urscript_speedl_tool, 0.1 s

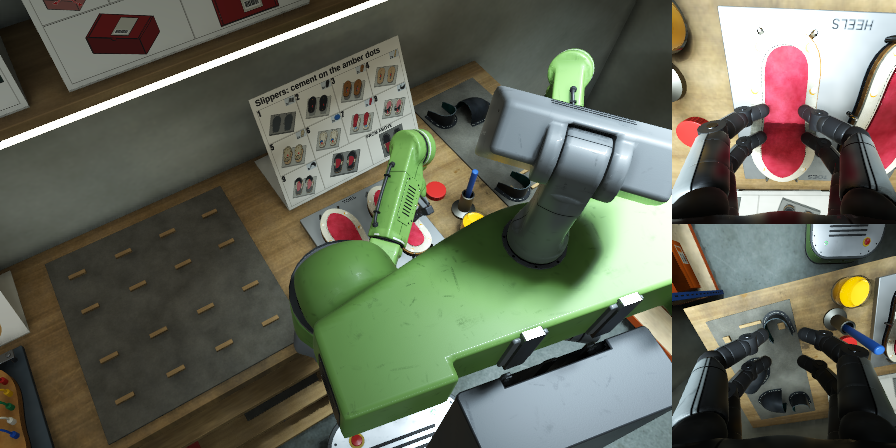R 451 1010 845, 0 100 0, -94 0 -33, 32, tips 19 -24 147, 18 24 147, -18 24 147, -18 -24 147. L 154 1142 763, 0 100 0, -86 0 -52, 31, tips 19 23 146, 18 -24 146, -18 -29 146, -18 29 146. Base. Camera 1192, 0 84 54, 100 0 0

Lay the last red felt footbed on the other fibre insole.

speedl(in_tool([0.000, 0.000, 0.000, 0.00, 0.00, 0.00]), a=5) # right
rq_move(190) # right
set_thumb([0.000, 0.000, 0.000]) # right
set_index([0.000, 0.000, 0.000]) # right
set_middle([0.000, 0.000, 0.000]) # right
set_ring([0.000, 0.000, 0.000]) # right
speedl(in_tool([-0.005, 0.009, 0.012, 0.00, 0.00, 0.00]), a=5) # left
rq_move(223) # left
set_thumb([0.000, 0.000, 0.000]) # left
set_index([0.000, 0.000, 0.000]) # left
set_middle([0.000, 0.000, 0.000]) # left
set_ring([0.000, 0.000, 0.000]) # left
set_base([0.000, 0.000, 0.00])
